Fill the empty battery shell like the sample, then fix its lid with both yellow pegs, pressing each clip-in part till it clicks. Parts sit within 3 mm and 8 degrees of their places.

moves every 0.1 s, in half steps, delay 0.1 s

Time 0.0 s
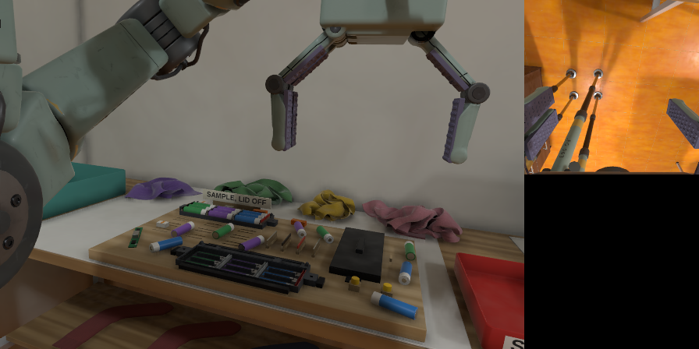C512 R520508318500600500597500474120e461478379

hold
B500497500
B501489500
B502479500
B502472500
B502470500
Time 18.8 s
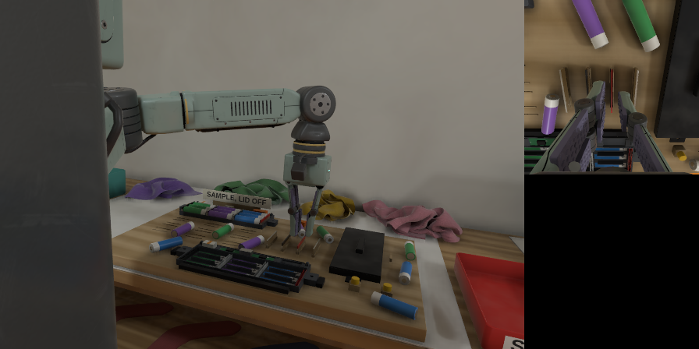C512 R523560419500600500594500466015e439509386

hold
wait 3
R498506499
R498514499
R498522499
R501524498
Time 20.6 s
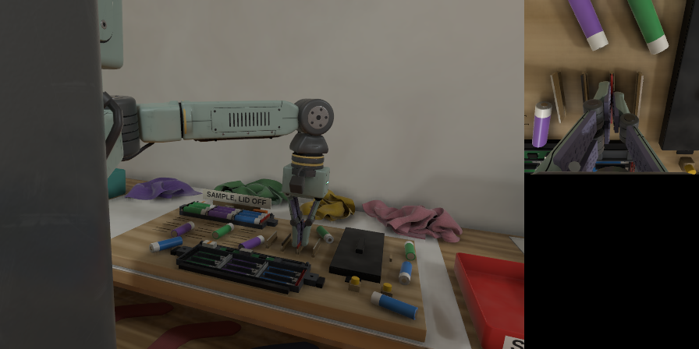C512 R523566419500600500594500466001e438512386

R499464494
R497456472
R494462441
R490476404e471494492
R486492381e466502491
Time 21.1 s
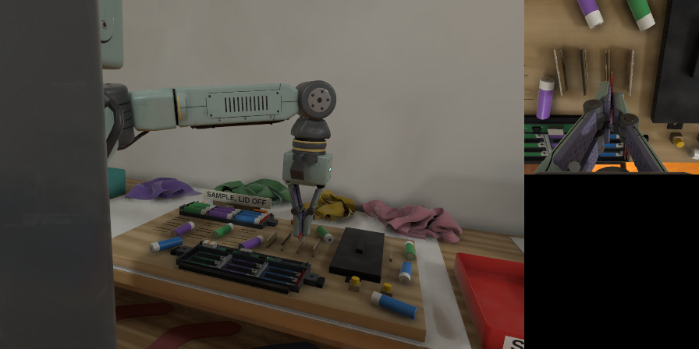C512 R522558410500600501594500466001e436507385

R486502381e469500491
R487506395
R492510427
R495516452
R499514476
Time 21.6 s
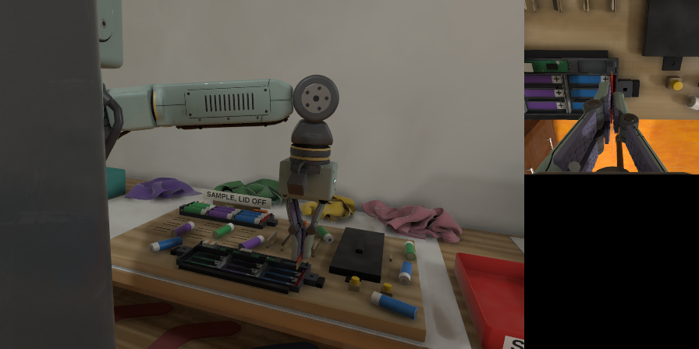C512 R519559385500600501594500465001e429507383

R501508493
hold
hold
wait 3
R500506500
R500514500
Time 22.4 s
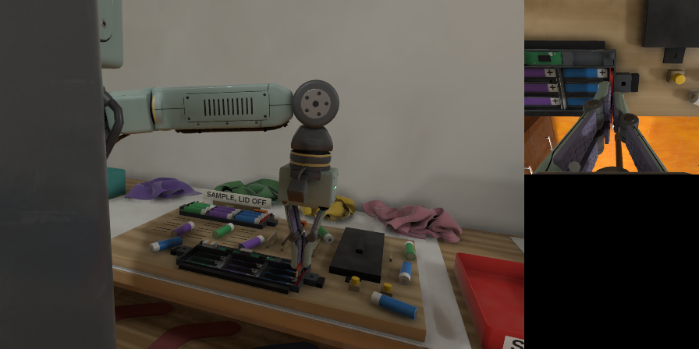C512 R519560383500600500594500466001e429508383

R500522500
R500524500
R500520500
R500512500
hold
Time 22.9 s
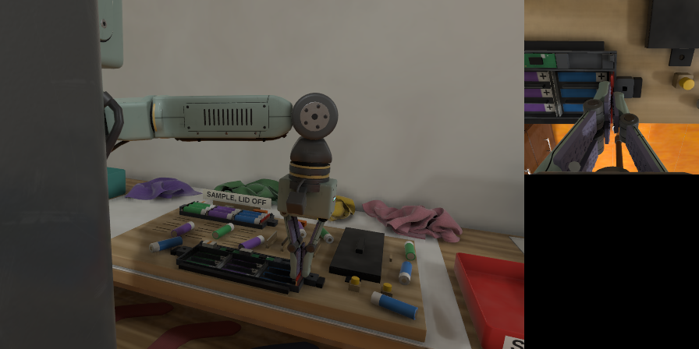C512 R519565383500600500594500466001e428510383

R500502500
hold
hold
R500502500499500502510
R500502500499500502507
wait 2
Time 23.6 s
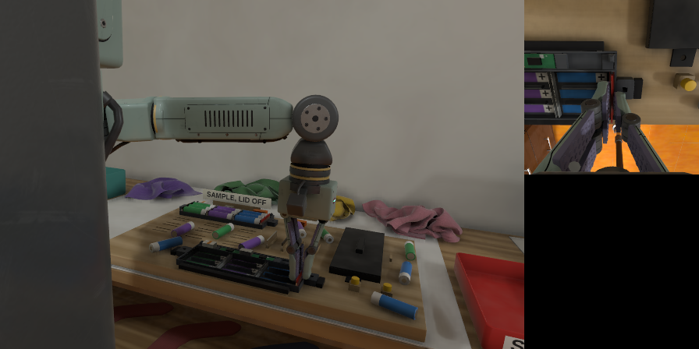C512 R519565383500600500594500466009e429511383

hold
hold
R500484500
R502466507
R511458532501500498503
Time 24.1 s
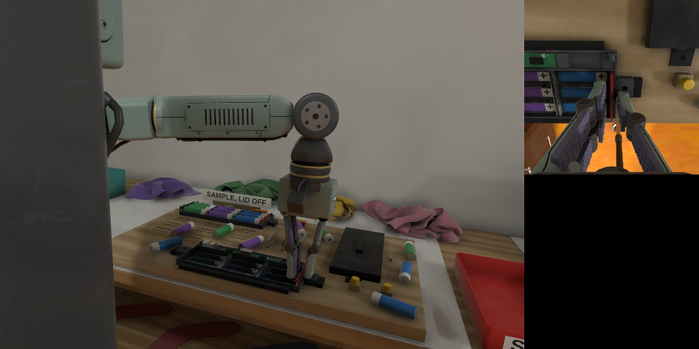C512 R519563383499600499594500466013e429510383

R521464560
R531478592
R540492609
R539502608
R533508593
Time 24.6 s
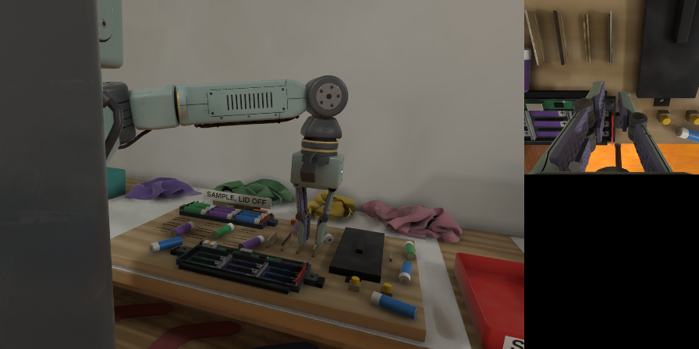C512 R526557404500600499594500466016e436507385

R521512563
R513516541
R507516521
hold
hold
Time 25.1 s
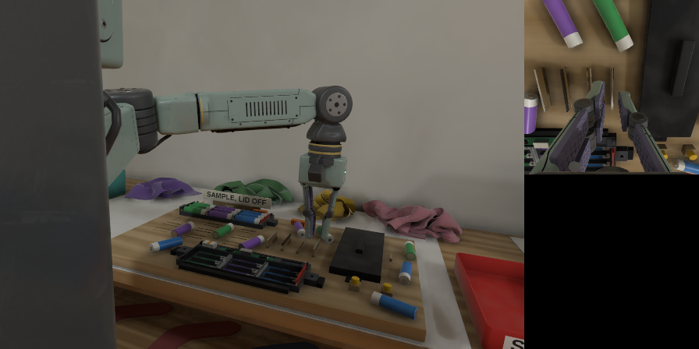C512 R530560416500600499594500466016e445509387

hold
hold
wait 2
R501506498
R501514498
R500522497
